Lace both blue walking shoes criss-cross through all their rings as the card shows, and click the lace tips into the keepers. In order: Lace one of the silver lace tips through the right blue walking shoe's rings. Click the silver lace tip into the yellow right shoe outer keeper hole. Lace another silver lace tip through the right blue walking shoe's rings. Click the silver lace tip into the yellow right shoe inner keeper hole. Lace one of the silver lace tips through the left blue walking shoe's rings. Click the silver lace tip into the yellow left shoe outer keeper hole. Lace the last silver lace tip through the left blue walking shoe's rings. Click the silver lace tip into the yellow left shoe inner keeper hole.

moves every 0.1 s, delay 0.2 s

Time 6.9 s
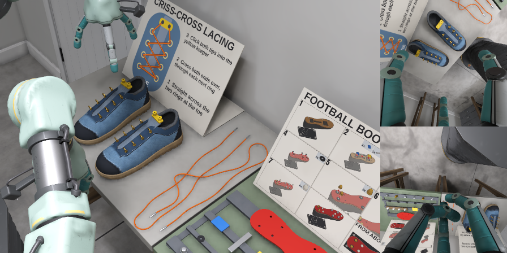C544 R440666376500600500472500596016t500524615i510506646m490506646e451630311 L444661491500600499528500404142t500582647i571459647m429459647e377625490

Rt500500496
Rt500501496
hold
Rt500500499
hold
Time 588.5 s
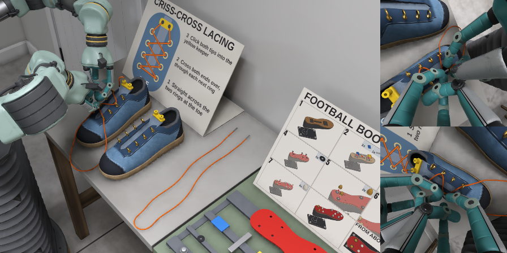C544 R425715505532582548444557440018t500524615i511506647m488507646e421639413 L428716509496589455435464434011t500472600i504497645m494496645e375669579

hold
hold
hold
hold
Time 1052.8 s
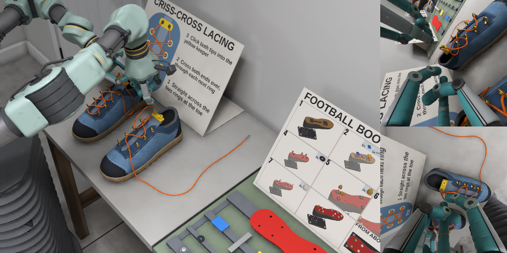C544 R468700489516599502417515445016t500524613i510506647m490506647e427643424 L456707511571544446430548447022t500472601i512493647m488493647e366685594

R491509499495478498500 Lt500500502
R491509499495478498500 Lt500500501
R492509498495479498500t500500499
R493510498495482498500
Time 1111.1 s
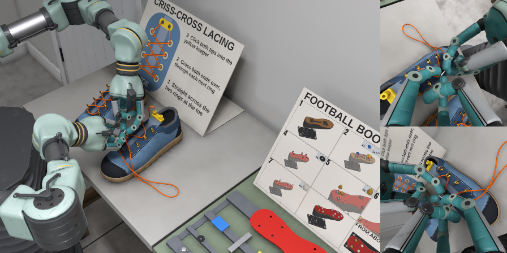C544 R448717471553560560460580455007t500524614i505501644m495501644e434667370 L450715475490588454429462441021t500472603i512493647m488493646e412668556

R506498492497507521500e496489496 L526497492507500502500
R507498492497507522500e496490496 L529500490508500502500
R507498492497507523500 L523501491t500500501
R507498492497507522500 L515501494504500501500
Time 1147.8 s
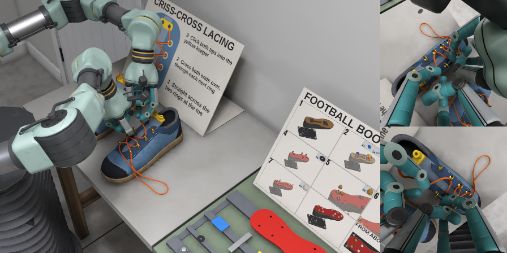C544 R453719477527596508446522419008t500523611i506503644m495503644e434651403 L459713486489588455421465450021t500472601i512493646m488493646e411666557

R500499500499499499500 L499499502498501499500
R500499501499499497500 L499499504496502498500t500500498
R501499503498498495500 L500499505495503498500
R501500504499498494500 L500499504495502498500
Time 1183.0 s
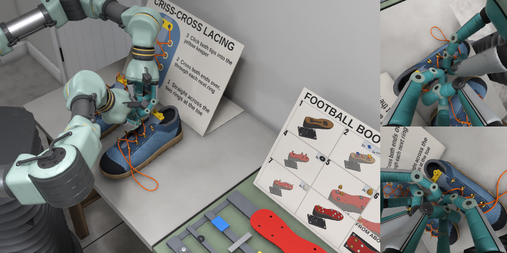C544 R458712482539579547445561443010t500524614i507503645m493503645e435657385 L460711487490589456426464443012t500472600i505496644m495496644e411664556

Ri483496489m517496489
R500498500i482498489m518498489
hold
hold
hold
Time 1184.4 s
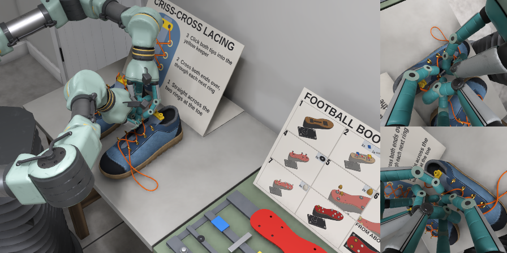C544 R458712483540579547446562443007t500524613i506501644m495501644e435657385 L460711487490589456426464443025t500472602i515491646m486491646e411664556

hold
R500499497501502503500 L501496501t500500501
R501499495502504506500 L504493502
R503500492503508511500 L510491500502500501500t500500502
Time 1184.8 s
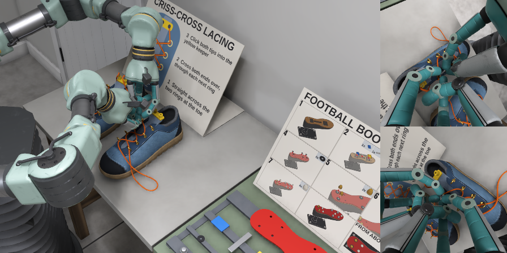C544 R458712483540579547445561443007t500524613i506501644m495501644e435657385 L460711487490589456426464443021t500472600i512493646m488493647e411664556

R505501490503510514500 L517492497504500502500
R507501488504512516500 L524495492506500503500
R507501487504513517500 L527499489507500503500
R507503488504511515500 L523500489t500500498
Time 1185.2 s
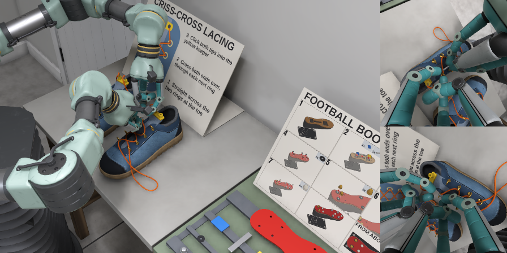C544 R459712480534582546433556450007t500524613i506501644m495501644e435659383 L464709487489590458427464442021t500472602i512493646m488493647e412663553

R507504489503509513500 L515500492504500501500
R507504492 L507499496
R505504495501503504500
R503503497
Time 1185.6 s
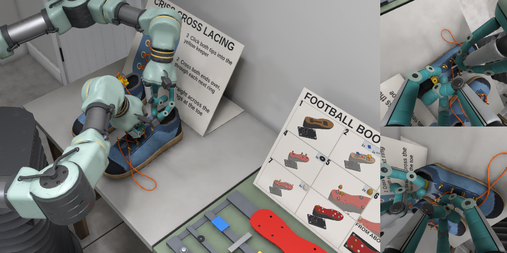C544 R461713477526585547420546461007t500524613i506501644m495501644e436662380 L471709484486592463428465440021t500472601i512493646m488493647e418660540

L499498500500500500500t500500501
Lt500500502
hold
hold
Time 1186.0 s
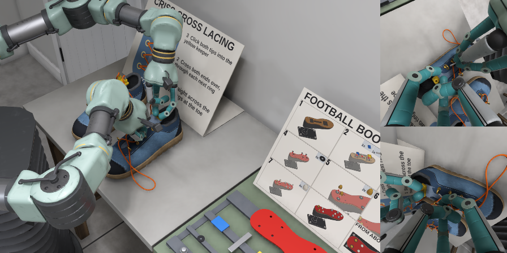C544 R463715475524585547418543463007t500524613i506501644m495501644e436664379 L472709483486592464428466440021t500472601i512493646m488493647e418660539

R499500501500503501500 L499500499503499503500
R500502502500505503500 L500500499506498506500t500500498
R501503503500506503500 L501501498510498511500
R501504503500504503500 L502501498513497513500
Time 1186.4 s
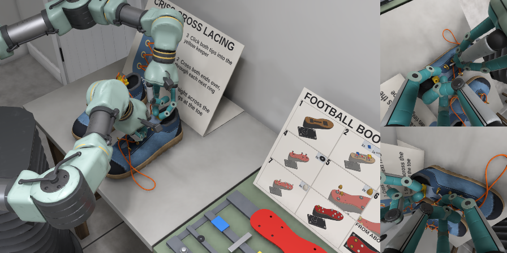C544 R463715475524585546417543465007t500524613i506501644m495501644e436664379 L472710484485592465429465439021t500472602i512493646m488493647e419660538

R500503502 L502501497513497513500
L501501499512497512500
L499501499510497511500t500500501
L498499498508498507500t500500502
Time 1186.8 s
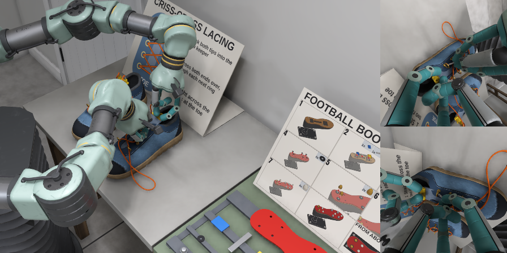C544 R464717476524586545414540468007t500524613i506501644m495501644e436665380 L473710483472593477436464432021t500472600i512493646m488493647e422659523

L496498496
L496497498502499501500
hold
L495500502t500500498
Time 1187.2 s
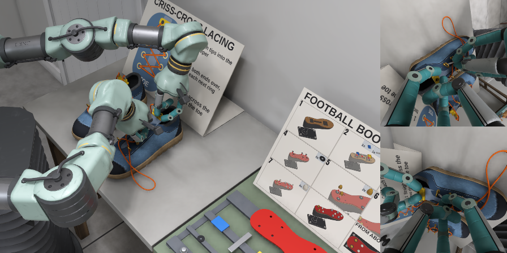C544 R464717476524586545414540468007t500524613i506501644m495501644e436665381 L474711483465592484440465428021t500472602i512493646m488493647e425663504

hold
hold
hold
hold
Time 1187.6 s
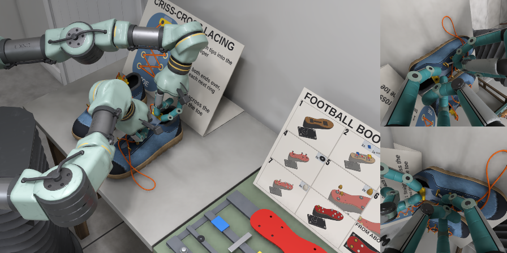C544 R464717476524586545414540468007t500524613i506501644m495501644e436665381 L474710483465592484441465427021t500472601i512493646m488493647e425665502

R500499501 Lt500500501
R501499502500500499500 Lt500500502
R502499502501499498500
R502500503501499496500
R502500502503498493500
R502501502504497490500 Lt500500498
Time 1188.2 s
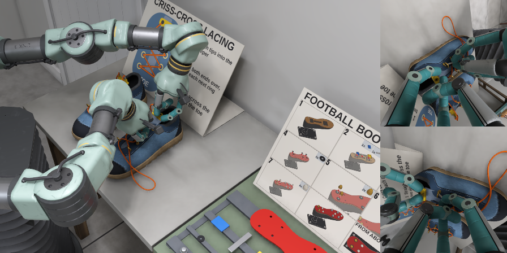C544 R464717477524586546415541468007t500524613i506501644m495501644e437665381 L474711483465592484441465427021t500472602i512493646m488493647e425665502

R501502500506495486500
R500502500508494484500
R499502499509494483500
R499501499509493483500
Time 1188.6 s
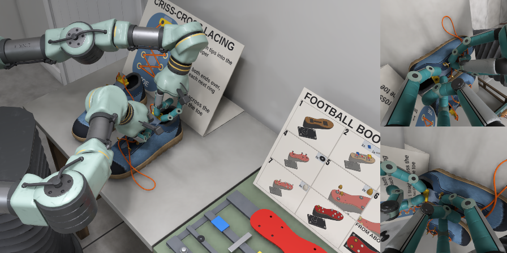C544 R466718477532580551422553467007t500524613i506501644m495501644e436667379 L474710483465592484441465427021t500472601i512493646m488493647e425665502

R499501500510493483500e497523482 Lt500500501
R499501500510493483500 Lt500500502
R499501500509494485500
R499500500507495488500
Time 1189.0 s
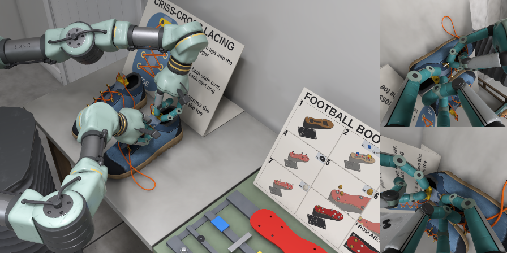C544 R466718477542566561436570468007t500524613i506501644m495501644e435673372 L474710483465592484441465427021t500472601i512493646m488493647e425665502

hold
Ri495500498m503500498 Lt500500498
R499498501501500499500t500500501i492500496m505500496
Ri489500494m508500494
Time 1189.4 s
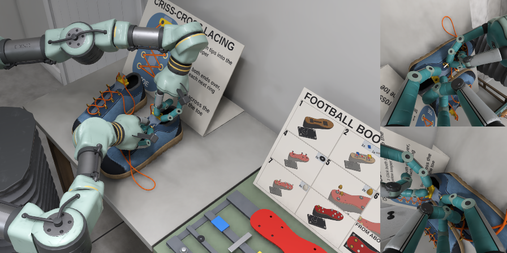C544 R466718477547556568447580470007t500524613i506501644m495501644e434680367 L474711483465592484441465427021t500472602i512493646m488493647e425665502

Rt500500497i487500492m510499493
Ri485499491m514498492
Ri484498490m517497491 Lt500500501
Lt500500502
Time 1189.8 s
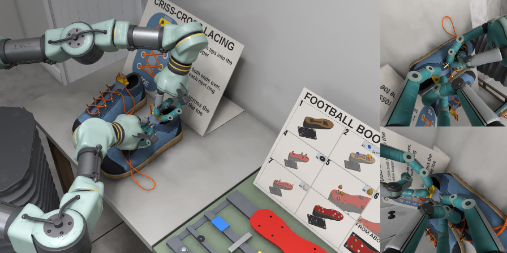C544 R466718477547555569448580471008t500524612i505502644m494502644e434681367 L474711483465592484441465427021t500472600i512493646m488493647e425665502

hold
hold
hold
Lt500500498
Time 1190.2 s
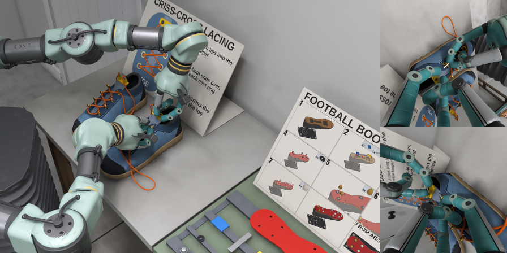C544 R466718477547556569448580471008t500524611i505502644m494502644e434681367 L474710483465592484441465427021t500472602i512493646m488493647e425665502

hold
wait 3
L493502500502500500500t500500501
L490505497504500500500t500500502
R498499501 L487508495506500499500e498484517
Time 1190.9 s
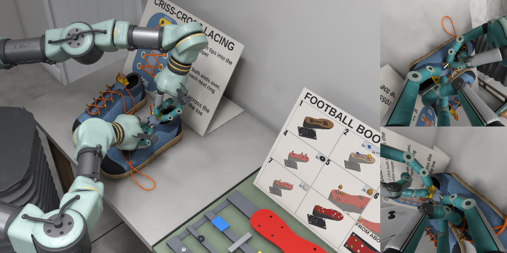C544 R466718477547556569448580471008t500524611i505502644m494502644e434681367 L474710483465592484441465427021t500472600i512493646m488493647e425665502

L486510494507500499500e496487516
L487510495505500499500e498492511
L490509497503500499500t500500498
L493508499
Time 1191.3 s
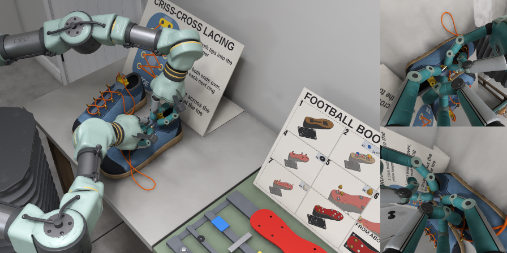C544 R466718477547555569448580471008t500524611i505502644m494502644e434681367 L471714481465593491441470425021t500472602i512493646m488493647e424660508

L495506501
hold
L496501501
Lt500500501
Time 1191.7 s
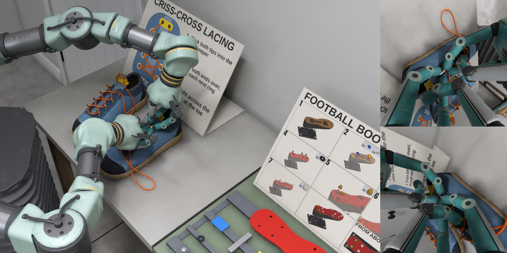C544 R466718477547556569448580471008t500524611i505502644m494502644e434681367 L469716481466594493440472425021t500472600i512493646m488493647e423659511

Lt500500502
hold
hold
hold
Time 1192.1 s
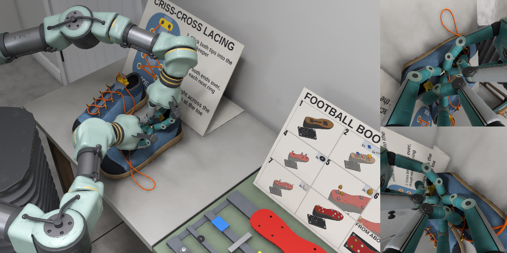C544 R466718477547556569448580471008t500524611i505502644m494502644e434681367 L469717481466594493440472425021t500471602i512493646m488493647e423659512

Lt500500498
L497499502t500501498
hold
hold
hold
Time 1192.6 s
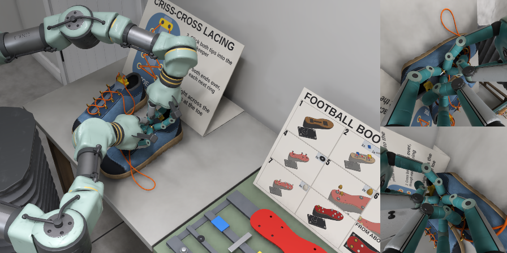C544 R466718477547556569448580471008t500524611i505502644m494502644e434681367 L469717481466594492440472425021t500472601i512493646m488493647e423659512

Lt500499501
hold
Lt500499502
hold
L498500500
L499500500t500501498
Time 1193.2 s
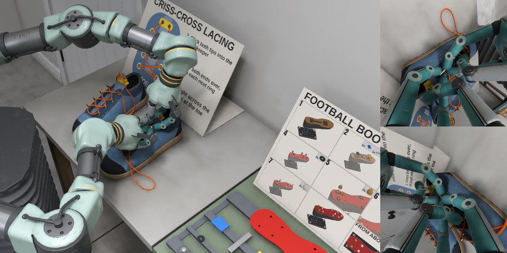C544 R466718477547556569448580471008t500524611i505502644m494502644e434681367 L469717481466594492440472425021t500471602i512493646m488493647e423659512

hold
hold
hold
Li490506496m508505497
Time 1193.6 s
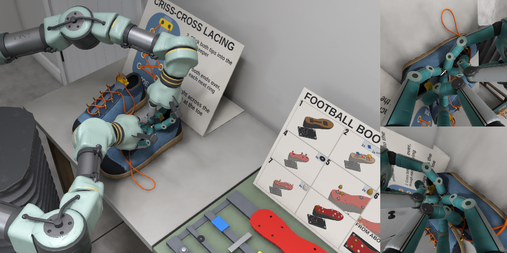C544 R466718477547556569448580471008t500524611i505502644m494502644e434681367 L469717481466594492440472425021t500472601i512493646m488493647e423659512

Lt500500501m509506496
Lt500499502m508505497
Li488507494m511505495
Rt500500501i496499498m504499498 Li487507493m514505493
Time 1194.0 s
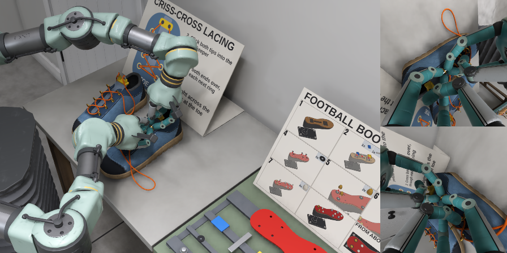C544 R466718477547556569448580471008t500524611i505502644m494502644e434681367 L469717481466594493440472425015t500472601i508496645m492496645e423659512

Ri494498497m507498497 Li485506492m516505491
Rt500500502i491498496m510497496 Lt500501498i483506489m518504489
Rt500500502i488497494m513496494 Li482504489m518503489
Ri485497492m515496492 Li481503489m519502489
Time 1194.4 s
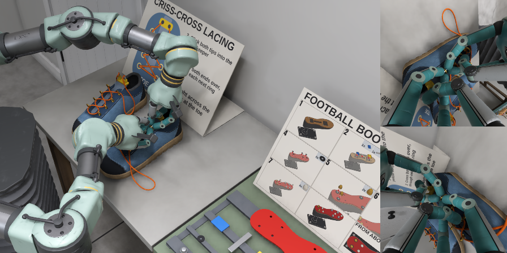C544 R466718477547556569448580471008t500524612i506502644m495502644e434681367 L470717481466594493440472425013t500471602i508498646m494498645e423659512

Rt500500498i483496489m516495489
hold
Li494501497m504501498
Lt500499501i492502495m506502496
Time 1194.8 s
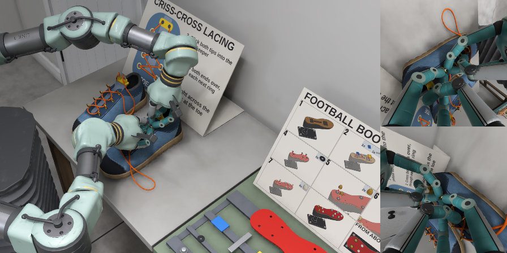C544 R466718477547556569448580471008t500524613i506502645m495502645e434681367 L469716481466594493440472425010t500472600i505498644m496498644e423659511

Li489503493m508502494
Lt500499502i486504491m510503493
L497500500t500500501i484505489m513504491
Lt500501499i483505489m515504491
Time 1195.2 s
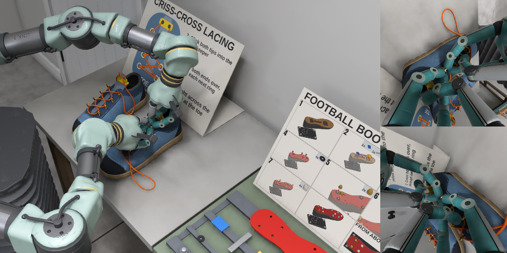C544 R466718477547556569447580471008t500524611i506501645m495502645e434681367 L470717481466594493440472425011t500472602i505498644m495498644e423659511

hold
hold
hold
hold
Rt500500499i509505501m491505501
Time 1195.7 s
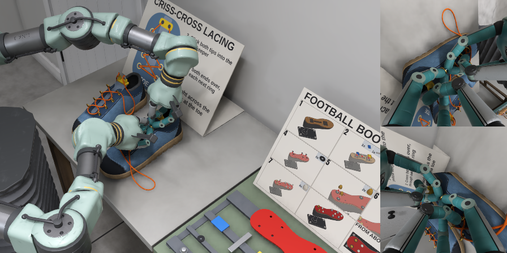C544 R466718477547556569448580471007t500524611i506501645m495501645e434681367 L470717481466594493440472425010t500472601i505498644m495498644e423659511

Ri508505500m492505500
Rt500500501m492505500
Ri506503501m490506502 L497499500
Rt500500502i501501502m497502502 Lt500499501i496501498m506500498
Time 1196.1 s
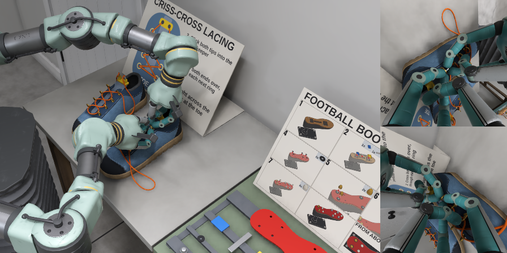C544 R466718477547556569448580471016t500524610i511505644m490505644e434681367 L470717481466594493440472425010t500472601i505498644m494499644e423659511

Rt500500502i499500502m501500502 Lt500500499i494501497m509500497
Rt500500502i498500501 Li492501496m512501496
Rt500500502m503500501 Li489502494m514502494
Li487503492m515502493
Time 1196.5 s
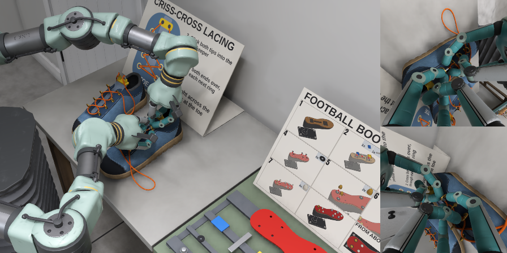C544 R466718477547556569448580471021t500524612i514507646m486507646e434681367 L469717481466594493440472425010t500472601i505498644m495498644e423659511

Ri499500500 Li484504490m516503491
Lt500500501i482504489m517503489
Li482503489
Lt500499502m517502490
Li481502489
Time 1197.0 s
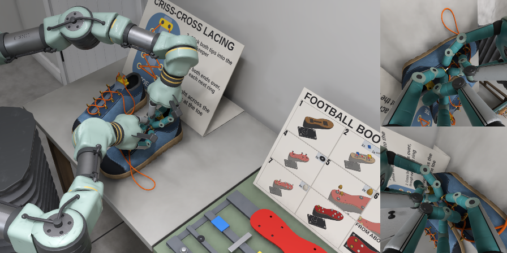C544 R466718477547556569448580471018t500524614i512507646m488506646e434681367 L469716481466594493440472425009t500472600i506498645m496498645e423659511

R498498499 Lm518501489
R496496496 L498500500t500500498i481501488
R492492492 L499500501503501498500
R488488487 L500499501507501495500
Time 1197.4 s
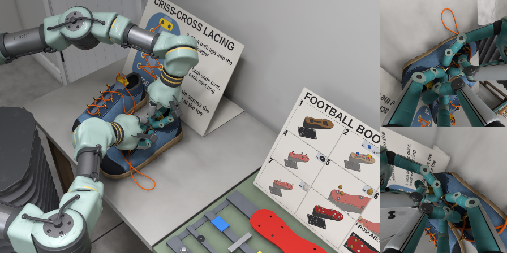C544 R466718477547556569448580471018t500524614i512506646m488506646e434681367 L469716481465594493440472425010t500472602i505498645m496498645e423659511

R486487486 L500498501511502491500
R487488486e494492488 L499496501514502488500
R490491491e495491490 L498495500516503486500
Re497494494 L498494500517503485500
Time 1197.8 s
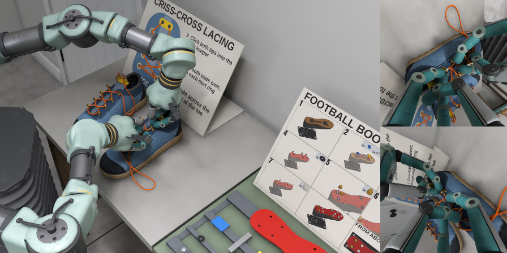C544 R463715473547555569448580471018t500524614i512506646m489507647e433679363 L470717481471596501438482424010t500472600i505497645m496497645e423657511

L498495499516503486500
L498495500514502488500
L498496500510502491500
L498497500
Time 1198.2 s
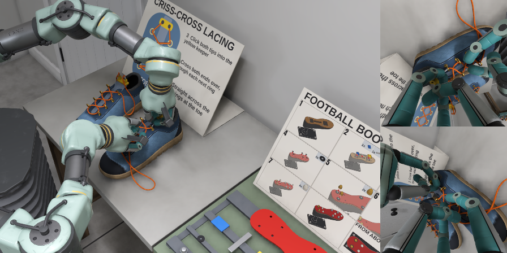C544 R461714471547555569448580471018t500524614i512506646m489507647e431677361 L470715482487597520434506425010t500472600i505497645m496497645e420651511

hold
hold
hold
hold
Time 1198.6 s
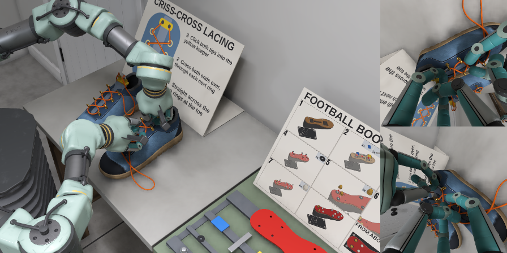C544 R461714471547556569448580471018t500524614i512506646m489507647e431677361 L471715482493596526434515427010t500472600i505497645m496497645e419648509

hold
hold
hold
L499499501
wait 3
